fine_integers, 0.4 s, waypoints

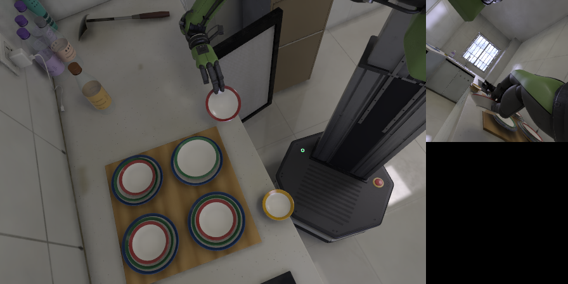R 148 -472 507, 51 49 -71, 51 50 71, 0, tips 15 38 123, 26 49 125, 7 52 126, -10 43 57. Base. Camera 570 -157 1254, -31 -29 -90, -48 87 -11
14757,-47203,50709,10298,24472,10114,0,1503,3784,12324,2632,4935,12467,694,5152,12562,-995,4301,5718,0,0,0

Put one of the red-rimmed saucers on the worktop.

13088,-47180,50958,10004,24947,9931,0,1995,6770,10830,2002,3696,11827,439,3534,11549,-995,4287,5629,-21,-1,1
